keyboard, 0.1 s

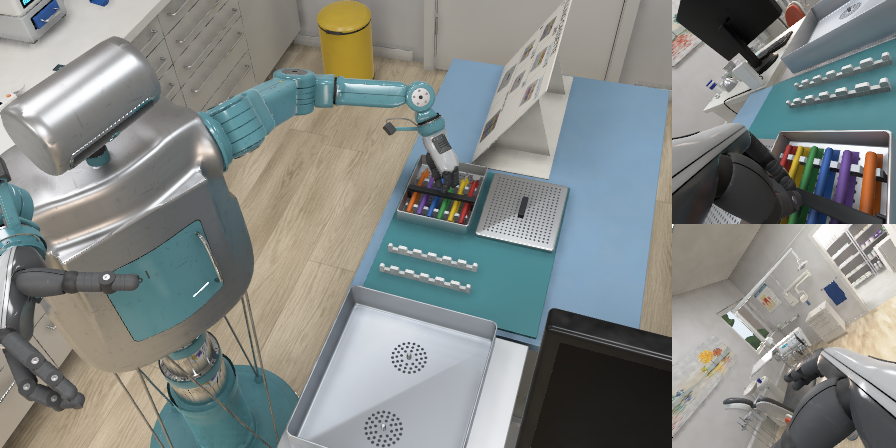R -271 527 344, 95 10 -30, -31 11 -94, 96, tips 15 -12 123, 21 106 124, 4 106 125. L 145 1170 1128, 2 100 0, -52 1 85, 0, tips 15 -39 123, 17 -55 124, 6 -43 73. Base. Camera 1233, -7 75 66, 100 9 0

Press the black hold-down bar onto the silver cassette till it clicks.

L> q6 z4
